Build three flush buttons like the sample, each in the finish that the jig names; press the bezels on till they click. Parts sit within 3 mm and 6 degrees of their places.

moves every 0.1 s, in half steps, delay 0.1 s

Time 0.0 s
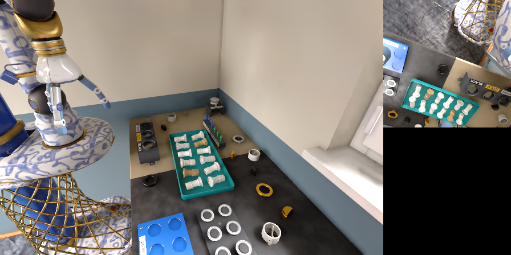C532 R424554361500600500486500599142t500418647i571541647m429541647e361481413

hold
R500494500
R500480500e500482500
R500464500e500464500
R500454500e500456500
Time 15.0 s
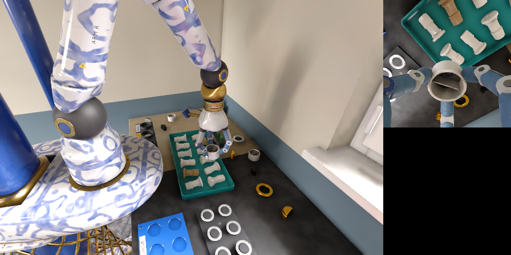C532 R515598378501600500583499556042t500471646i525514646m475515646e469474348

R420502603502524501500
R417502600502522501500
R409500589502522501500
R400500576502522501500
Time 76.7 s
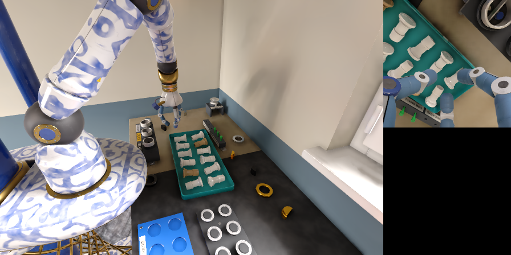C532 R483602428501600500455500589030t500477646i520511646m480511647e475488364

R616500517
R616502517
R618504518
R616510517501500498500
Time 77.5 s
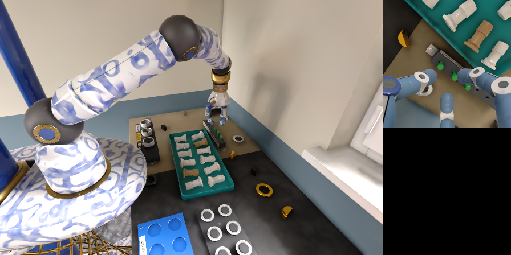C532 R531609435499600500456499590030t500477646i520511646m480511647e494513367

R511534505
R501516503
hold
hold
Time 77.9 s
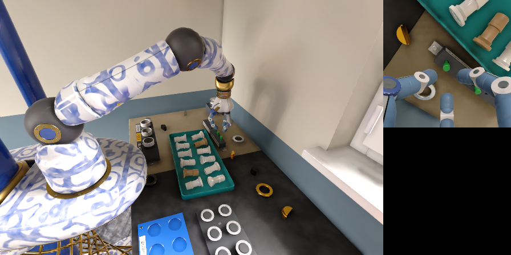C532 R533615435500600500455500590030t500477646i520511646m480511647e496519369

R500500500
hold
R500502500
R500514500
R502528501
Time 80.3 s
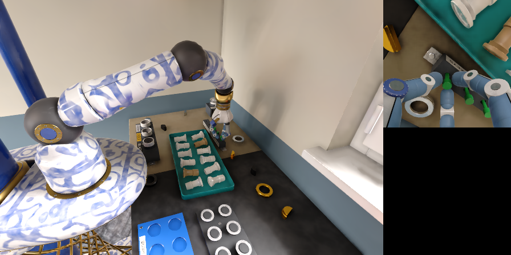C532 R534628435500600500455500590014t500485646i513508646m487507647e498526372

Rt500504500i496497500m505497500
Rt500502499i497498498m504498498
Rt500506496i491494494m510495493
Rt500511493i485491490m515491489
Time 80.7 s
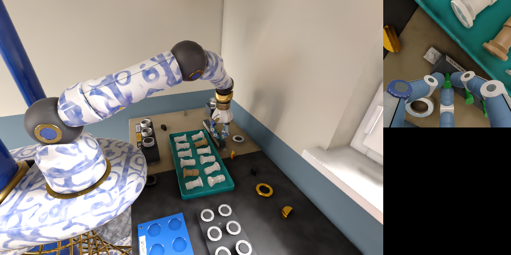C532 R534628435500600500455500590009t500488647i511506647m490506647e498526372

Rt500512493i484491490m516491489
R500496500m515492491
R500482500i484492490
R498462499
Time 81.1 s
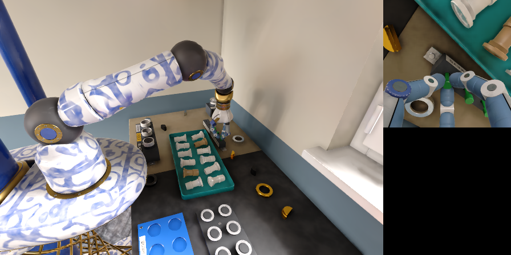C532 R534627435500600500455500590006t500489645i511506646m491505646e498526372

R497434501m514491491
R492410503
R468400506e478442487
R437404514e470436488
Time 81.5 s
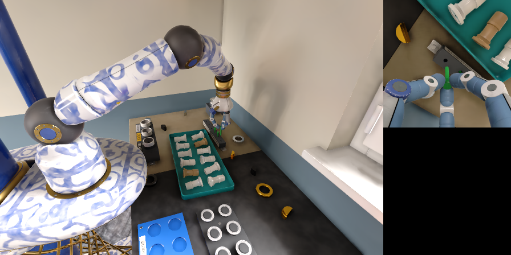C532 R532611436501600501456500590006t500489645i510506646m491505646e495518370

R409428522e463436498
R390454528e461442507
R379476532e461452516
R375490532e463462522
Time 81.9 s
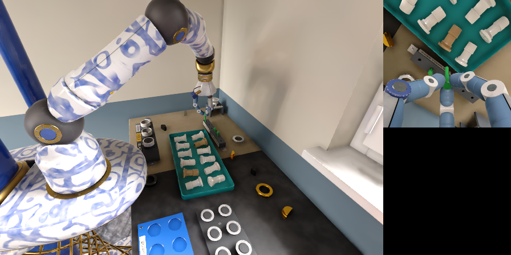C532 R512597441501600501456500590006t500489645i510506646m491505646e488504369

R376498530e464472527
R378500531e463476531
R378500531500500500500e463480535
R376502530
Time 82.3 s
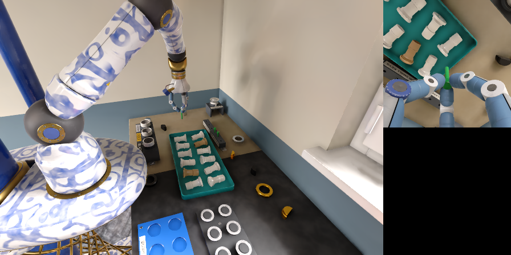C532 R485597448501600501456500590006t500489645i510506646m491505646e479496374

R375502532
R377504533
R380508530
R390516528
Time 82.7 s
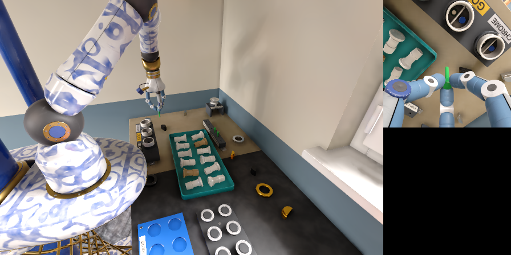C532 R457598455501600500456500590006t500489645i510506646m491505646e469493384

R421526521
R449534513
R477524506
R495512502
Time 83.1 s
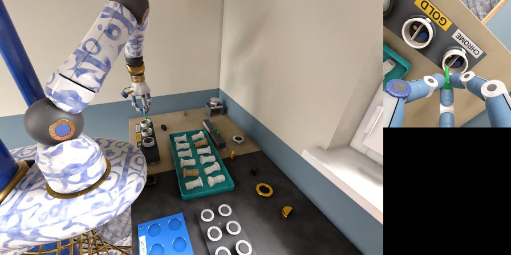C532 R441604459501600500456500590006t500489645i510506646m491505646e462495393

R500504500
hold
hold
hold
R500512500501500503500
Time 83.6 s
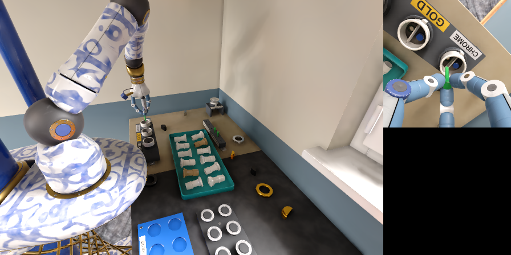C532 R441605459501600501456500590006t500489645i510506646m491505646e462496394

R498528499500500504500
R498536499500500504500
R499536497e514524512
R499530497e511520510
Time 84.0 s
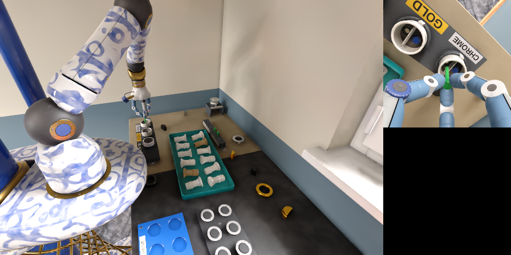C532 R441610459499600500456499590006t500489645i510506646m491505646e464499396

R500522500e504512506
R500516500e501508507
R500512500i485491491m515492491e502506505
R500506500e501502503
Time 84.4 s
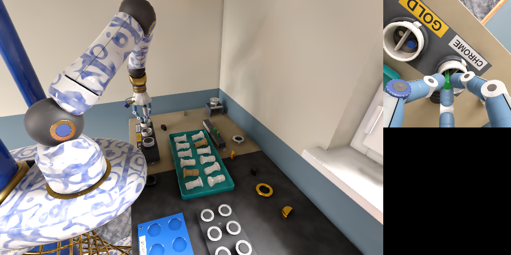C532 R441615459499600501456499590006t500489645i510506646m491505646e465502398

R500502500
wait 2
Rt500508496i488493493m511494493
Rt500503499i496498498m504498498
Rt500499500i501500500m499500500
Rt500499500i501501500m499501500
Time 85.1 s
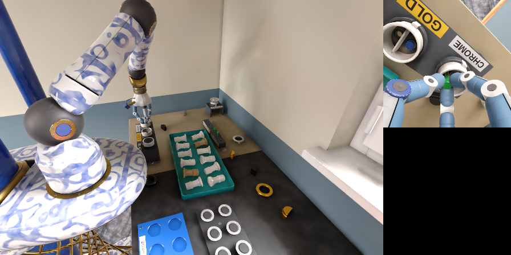C532 R441616459499600501456499590008t500488646i511506646m490505646e465503398

Rt500498500i501501500m499501500
Rt500498500i502501500m498501500
Rt500494500i505503500m494504500
Rt500494500i505503500m493504500
hold
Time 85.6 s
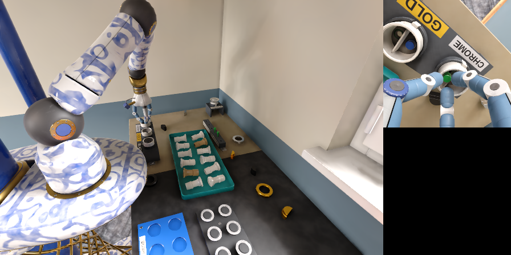C532 R441616459499600501456499590015t500484646i514508646m488507646e465503398

hold
Ri501501500
Rt500499500
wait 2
R500482500t500498500i502501500m498501500
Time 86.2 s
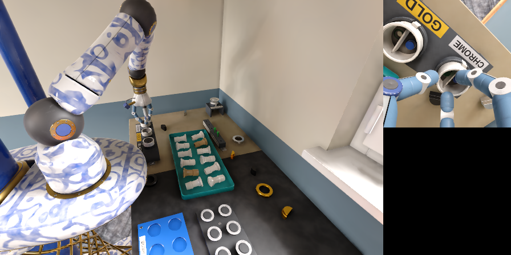C532 R441616459499600501456499590025t500479646i518510646m482510647e465503398

R505462498
R532448494
R564448487
R595462484
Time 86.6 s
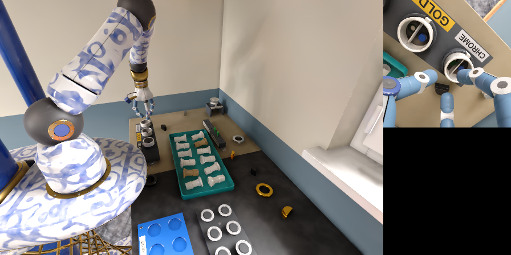C532 R446608459499600501456498590029t500477646i519511646m480511647e466499394

R613480482
R622490482
R622496482
R622500480
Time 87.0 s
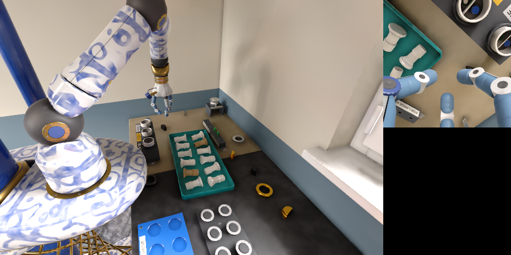C532 R471603455498600501456498590029t500477646i520511646m480512647e474498384

R622502480499500497500e541528471
R623500480e541532476
R623500480e537534480
R621504481e534538485
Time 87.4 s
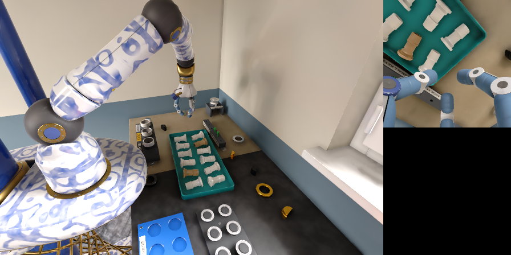C532 R498603450498600500455499590029t500477646i520511646m480512647e484504378

R621510481e533546492
R617520484e531552500
R605532485e529558505
R571544491e521552508
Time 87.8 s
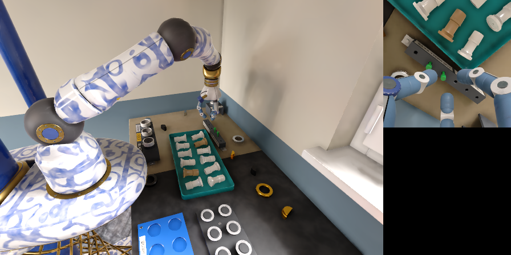C532 R524607446498600500455499589029t500477646i520511646m480512647e491514376

R533550496e513540509
R511536501
R502516501
hold
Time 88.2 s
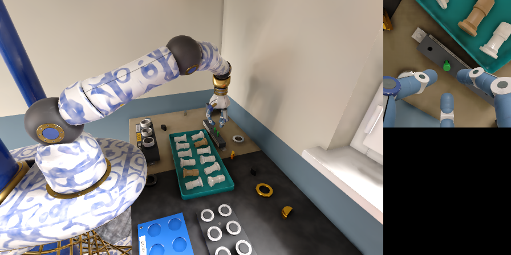C532 R531616445499600500455499589029t500477646i520511646m480511647e495524377

hold
hold
R500512500
R498528499499502497500
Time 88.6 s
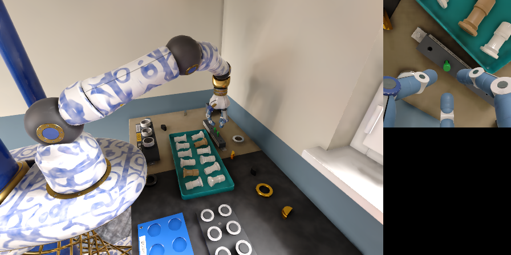C532 R531616445499600500455499589029t500477646i520511646m480511647e495524377

R498538499
R497540501
R500536500
R500528500
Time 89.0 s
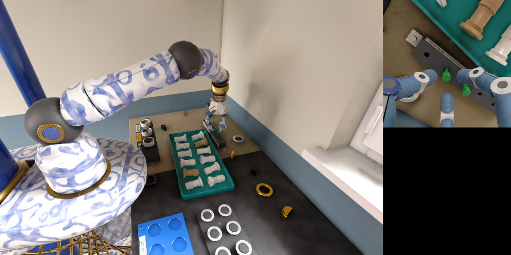C532 R531624445500600500456500590029t500477646i520511646m480511647e495527379

R500518500
R500508500
hold
R500500500
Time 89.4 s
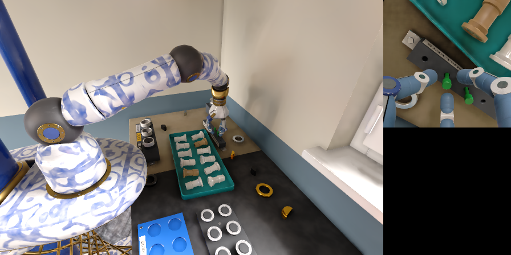C532 R531628445500600500456500590029t500477646i520511646m480511647e496530380

R500500500
hold
Rt500502500i498499500m502499500
Rt500504500i496498500m504498500
hold
Rt500504501i496498500m504497500
Rt500504501i496498500m504497500
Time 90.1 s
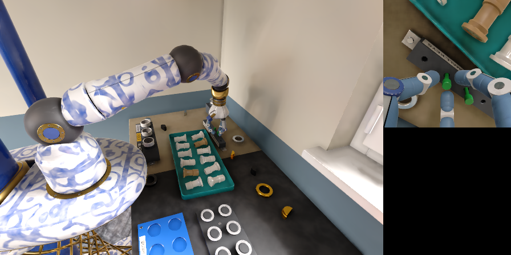C532 R531628445500600500456500590022t500481646i516510646m483510647e496530380

Rt500504500i496498500m504497500
Rt500506500i496497500m505498500
Rt500506500i496497500m505498500
Rt500505500i496497500m505498500
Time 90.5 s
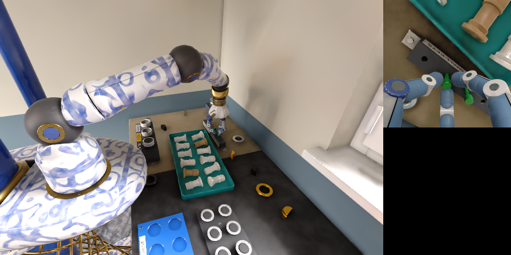C532 R531628445500600500456500590012t500487647i512507647m488507647e496530380

Rt500501499i499500499m501499499
Rt500505497i493496496m507496496
Rt500510495i487493492m513492492
R500498500t500513493i483490489m517490489
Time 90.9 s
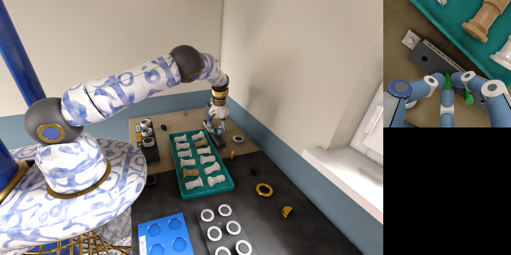C532 R531628445500600500456500590008t500489646i511506646m490506647e496530380

R500484500i484491490
R498466499
R498442499
R495422497
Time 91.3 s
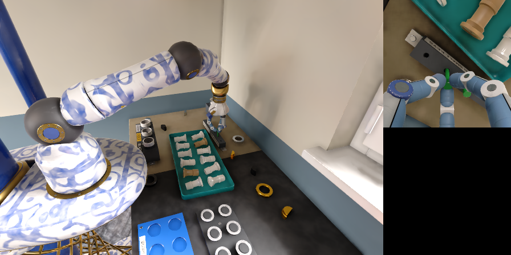C532 R531623445500600500456500590006t500490646i510506646m490506646e495527379

R476408495
R452404494e477428473
R423424493e473428473
R402448492e467428477
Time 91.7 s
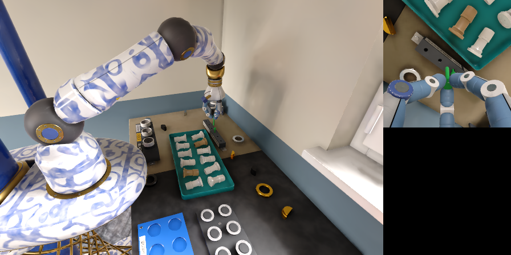C532 R523603444501600501456500590006t500490646i510506646m490506646e492514375

R388468492e461436483
R382484491e461444490
R380496490499498502500e462452495
R380500490e462458501
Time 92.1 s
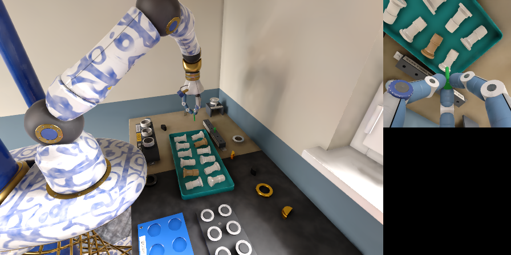C532 R499597443501600501456500590006t500490646i510506646m490506646e483499370

R380502490499500502500e460464505
R379502492e459468511
R382504491e459472515
R382508491e460476518
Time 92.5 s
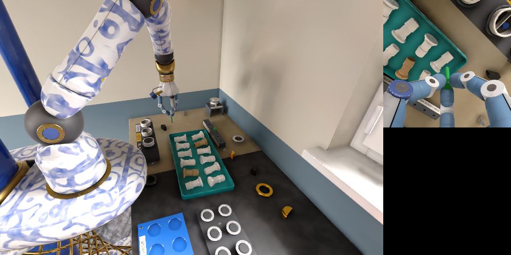C532 R473597441501600500456500590006t500490646i510506646m490506646e474490371

R386512491e462482524
R397518492e466490528
R423526493e479500530
R453532497
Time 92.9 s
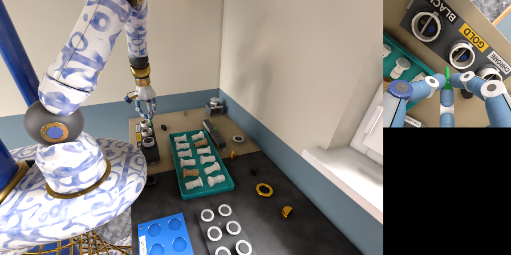C532 R450600439501600500456500590006t500490646i510506646m490506646e465486376

R479524498
R494512499
R500504500
hold
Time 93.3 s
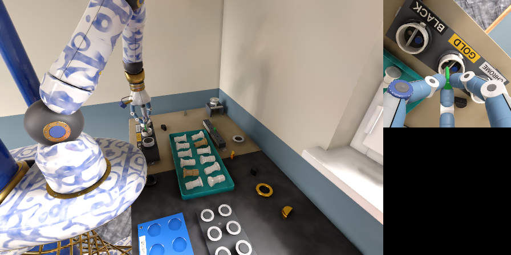C532 R445605439501600500456500590006t500490646i510506646m490506646e464487380

hold
hold
R503514499502500501500
R503526499503500504500
R503532499
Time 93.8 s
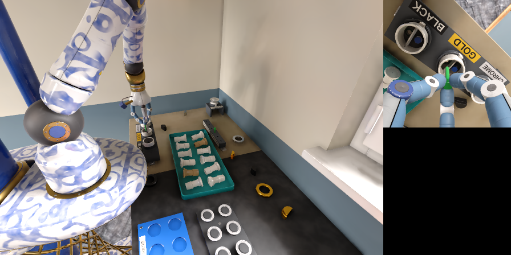C532 R446606439500600501456500590006t500490646i510506646m490506646e464488381

R503532499502500501500m516492490
R500528500
R500518500
R500516500
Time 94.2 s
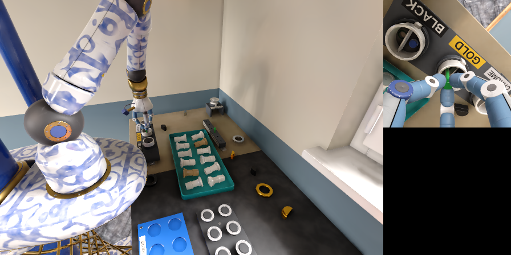C532 R446613439499600502456498590006t500490646i510506646m490506646e466491384

R500514500
hold
hold
hold
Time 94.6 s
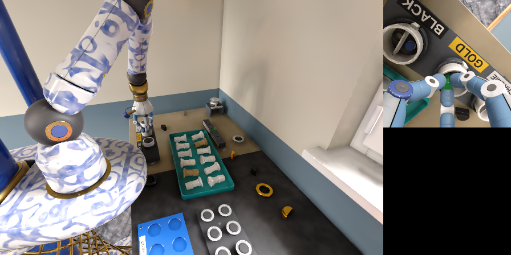C532 R446616439499600502456498590006t500490646i510506646m490506646e466492386

R500500500
Rt500508496i488494493m513493493
Rt500503499i496498498m504498498
Rt500499500i501500500m499500500
Rt500499500i501501500m499501500
Rt500498500i501501500m499501500
